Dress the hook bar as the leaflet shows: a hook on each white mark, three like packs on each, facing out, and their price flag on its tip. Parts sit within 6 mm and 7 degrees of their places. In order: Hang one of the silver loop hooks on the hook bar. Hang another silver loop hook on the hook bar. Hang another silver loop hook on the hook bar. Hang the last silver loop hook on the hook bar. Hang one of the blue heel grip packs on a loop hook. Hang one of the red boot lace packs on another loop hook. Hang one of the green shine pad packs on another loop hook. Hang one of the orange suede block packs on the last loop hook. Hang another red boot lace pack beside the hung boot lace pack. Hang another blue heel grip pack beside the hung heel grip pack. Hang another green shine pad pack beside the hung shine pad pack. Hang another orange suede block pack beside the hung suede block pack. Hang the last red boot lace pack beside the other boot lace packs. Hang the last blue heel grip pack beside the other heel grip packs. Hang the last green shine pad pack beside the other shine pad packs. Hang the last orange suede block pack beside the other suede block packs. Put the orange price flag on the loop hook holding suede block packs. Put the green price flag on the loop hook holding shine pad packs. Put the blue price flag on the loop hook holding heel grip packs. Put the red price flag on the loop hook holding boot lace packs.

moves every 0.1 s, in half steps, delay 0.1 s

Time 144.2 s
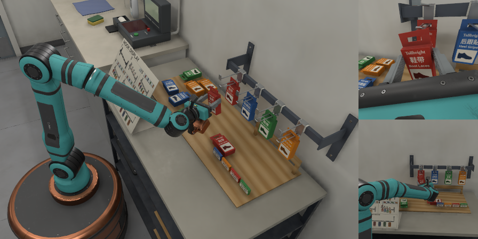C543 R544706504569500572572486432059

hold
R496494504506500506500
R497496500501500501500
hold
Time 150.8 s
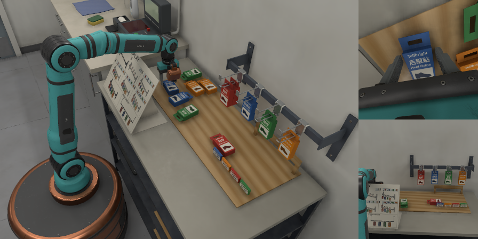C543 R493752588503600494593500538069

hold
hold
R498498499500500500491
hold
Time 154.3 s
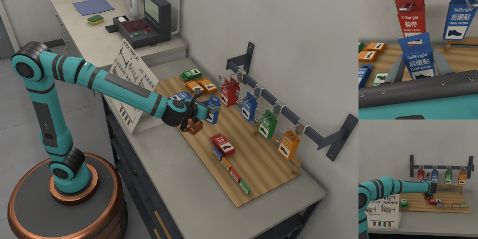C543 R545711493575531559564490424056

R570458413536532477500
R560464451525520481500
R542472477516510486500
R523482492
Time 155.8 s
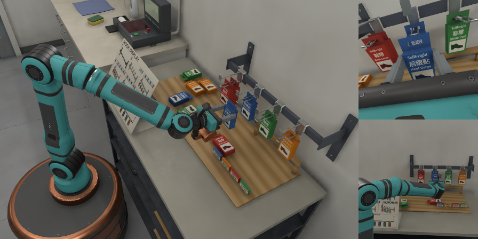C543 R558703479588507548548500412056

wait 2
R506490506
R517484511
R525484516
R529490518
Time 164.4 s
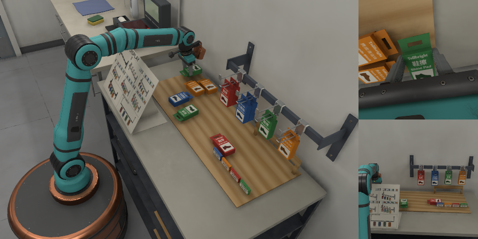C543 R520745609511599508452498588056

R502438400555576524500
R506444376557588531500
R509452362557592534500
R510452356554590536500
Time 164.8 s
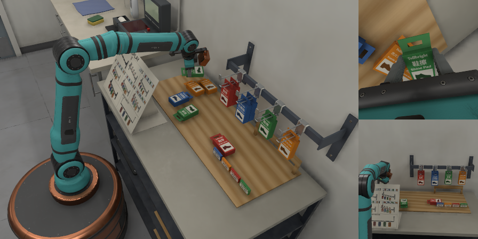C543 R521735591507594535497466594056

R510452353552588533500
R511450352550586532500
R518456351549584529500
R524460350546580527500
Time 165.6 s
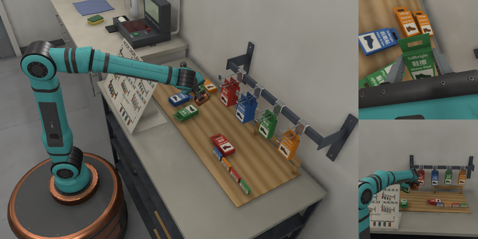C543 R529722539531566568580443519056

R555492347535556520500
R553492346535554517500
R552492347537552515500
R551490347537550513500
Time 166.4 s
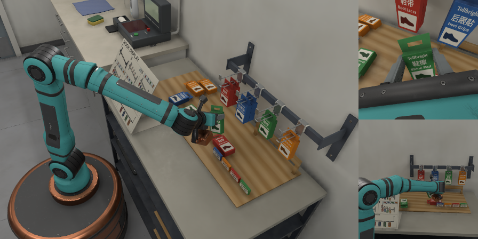C543 R548718485564542565577470443056

R573450358550548498500
R582444372548544495500
R585442399541534493500
R582448427530526493500
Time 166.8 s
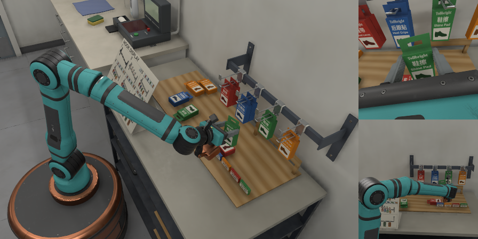C543 R561710461581524554557491418056

R565456457519516493500
R546470479512510496500
R525482493
hold
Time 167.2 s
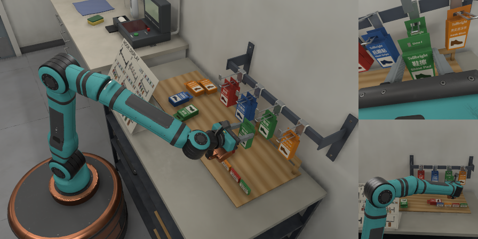C543 R572703453586515548549500413056

R502494501501502498500
hold
hold
hold
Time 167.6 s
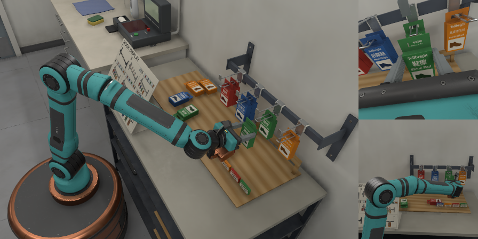C543 R573703453587514547548500412056

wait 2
R496498500
hold
R495496502
hold
R497496501
hold
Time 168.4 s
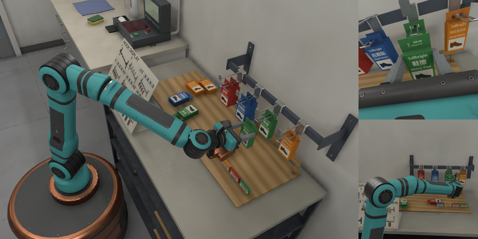C543 R573703453587514547548500412056

hold
R506490506
R517486511499500502500
R524486518
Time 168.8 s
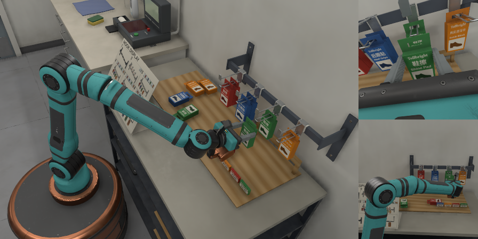C543 R574702453587514547548500412056

R529490518
R531496519
R534502521
R541504525
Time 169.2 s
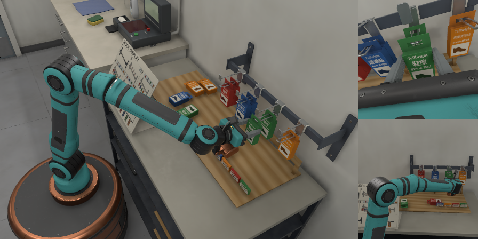C543 R579702456587515547548500412056

R547500528
R539498524
R527498517
R511498508
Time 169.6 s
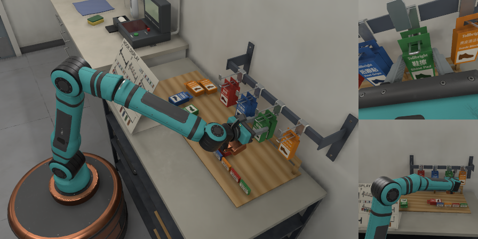C543 R587703461587515547548500412056

hold
hold
hold
R497498501498500499513
hold
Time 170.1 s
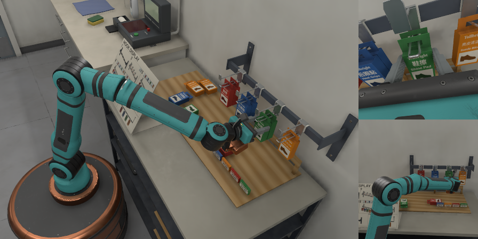C543 R588703461587515547548500412056

hold
hold
R495496497
R488496493
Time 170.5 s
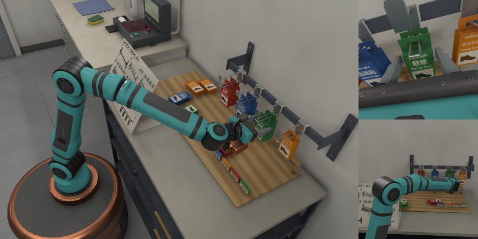C543 R588703461587515547548499412069

R475496487
R457496479
R438500476499498502500
R420520500487490507500
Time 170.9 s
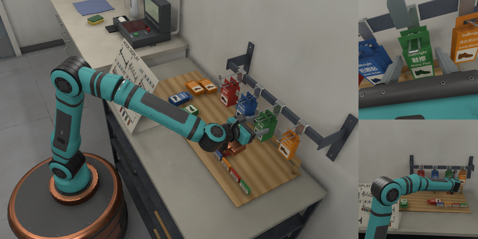C543 R585703460587515547548499412069

R409542537474482515495
R403558583462472518500
R401564609462464517500
R404566626463460516500
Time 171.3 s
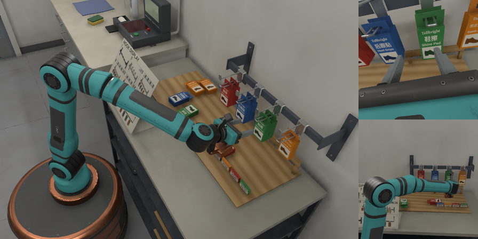C543 R571709464581526552555492417064

R405562632465458516500
R408560637466458515500
R408556637465458516500
R414554639462456514500
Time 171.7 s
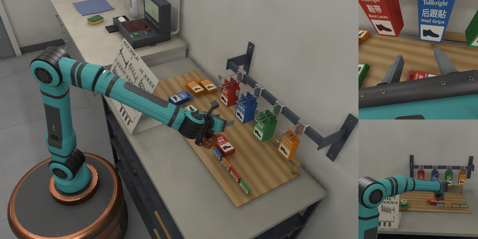C543 R555720486564545562574482436064

R417548643459454516500
R425544646458452515500
R429538648456450514500
R438530650452446514500
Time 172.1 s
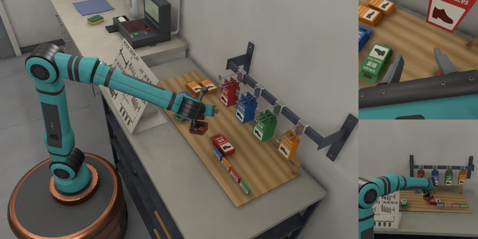C543 R540730510543565563590477462064

R448524653449444512500
R458518654445442512500
R464516655445444510500
R470514652444446508500
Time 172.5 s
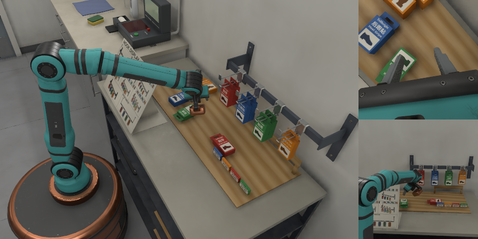C543 R531735537519585550598478500064

R476512652445450504500
R480514649447456502500
R482518645448460499500
R485522629456468498500
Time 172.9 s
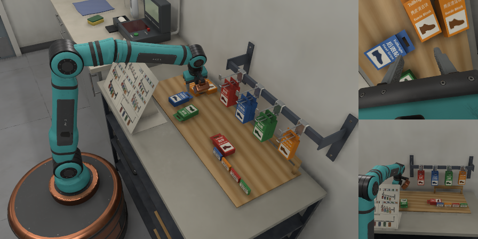C543 R527738563504598521593488536064

R487522611463474499500
R490516578476482499500
R493510552485488498500
R494504525493494500500
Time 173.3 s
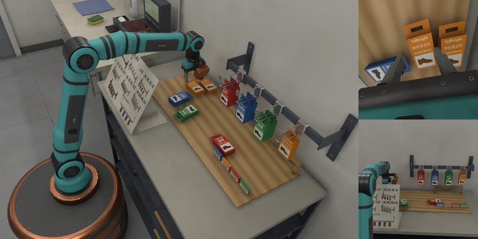C543 R525742583504600497585498553064

hold
hold
R498498499
hold
hold
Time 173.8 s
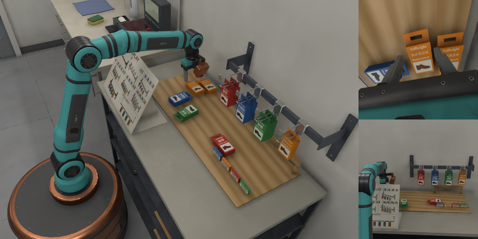C543 R524743586503600494583500555064

hold
R498498499
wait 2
R501518498
R502538497499498497500
R502552497
R501544496
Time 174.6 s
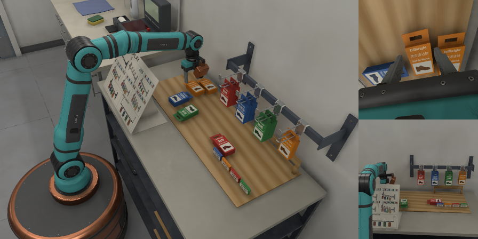C543 R525746586504600494583500555064

R499530497
R499514497
hold
R498500499
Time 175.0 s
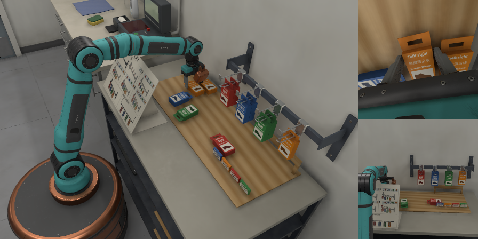C543 R525753586505600494583500556064

R497498501500500500491
hold
R497498501500500500493
hold
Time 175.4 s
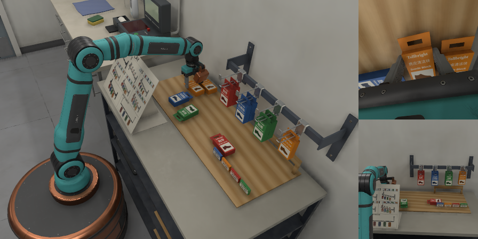C543 R525753586505600494583500556057

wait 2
R498486499500500500492
R498472499
R498450499
R498436496504502501500
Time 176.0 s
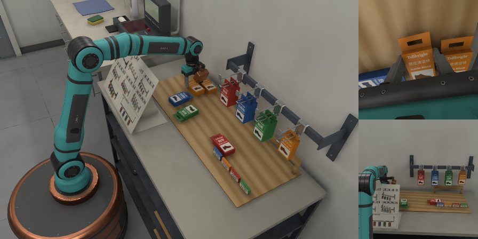C543 R525751586504600494583500556057

R495426475520512506500
R492424447537522513500
R489426410553532517500
R489432387560536521500
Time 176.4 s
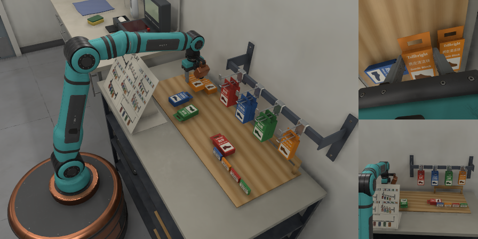C543 R525740582501600504586497551057

R493440370558540519500
R499448364554542515500
R503458361550546509500
R511468358546550505500
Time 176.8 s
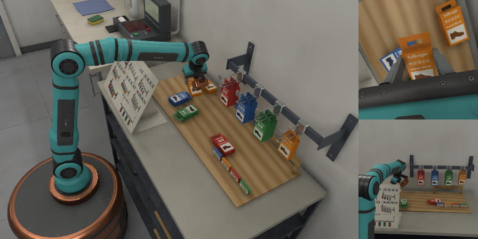C543 R524730561495592539596494527057

R521478355542552502500
R529484354538552499500
R541490355536550497500
R551490355536550494500
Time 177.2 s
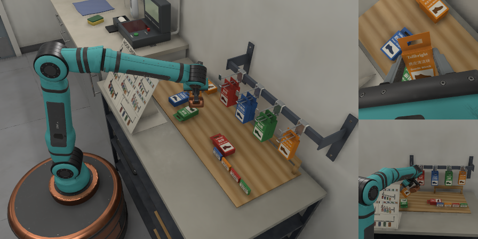C543 R527725536509578562600493495057

R562492357535546491500
R568492359534544489500
R572490360532540487500
R573488361531538486500
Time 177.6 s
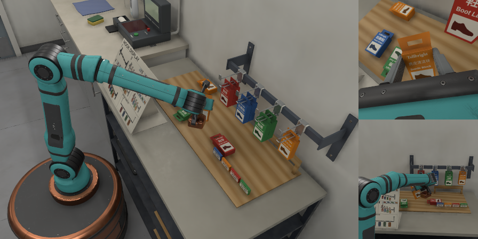C543 R537724511531562572594493466057

R574484360528536485500
R574484359526534485500
R569482357523534484500
R566478356522534483500
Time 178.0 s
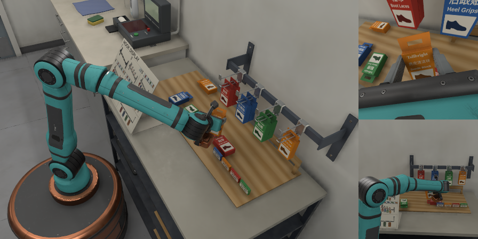C543 R551722486551546573583494445057

R562474355520534483500
R561468354519534482500
R562464354518532484500
R565458357518532484500
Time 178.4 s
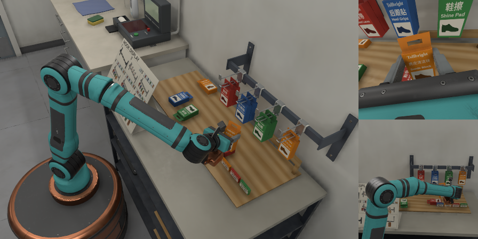C543 R562718460569531566570495429057

R573450367517530483500
R581444381517528483500
R582442409516522482500
R578448434513518485500
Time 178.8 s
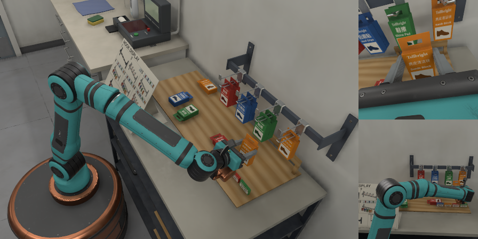C543 R575711436582517555556497417057

R561458463510510487500
R542470483507506492500
R524482495
hold
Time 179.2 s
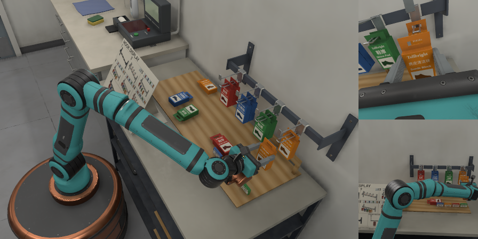C543 R586704427587508549549499413057

hold
hold
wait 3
R496496503
hold
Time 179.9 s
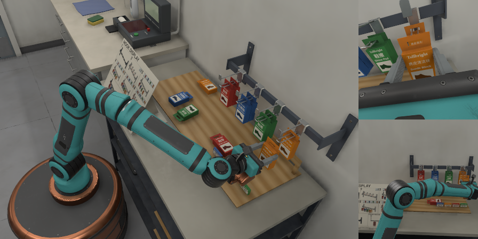C543 R588703427587507548549500413057

hold
hold
hold
R504492505500502500500
R513488510
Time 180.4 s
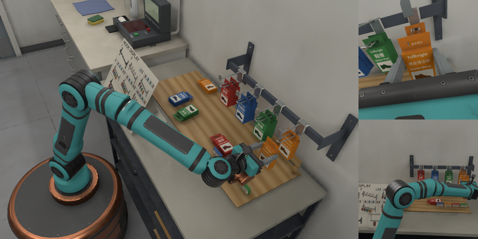C543 R588703427587507548549500413057

R522488514499502502500
R525492516
R529498518
R534502521
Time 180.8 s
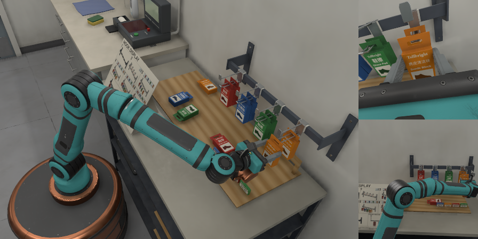C543 R592701429588508547548500412057

R543504526
R547500526
R540498524
R525496516
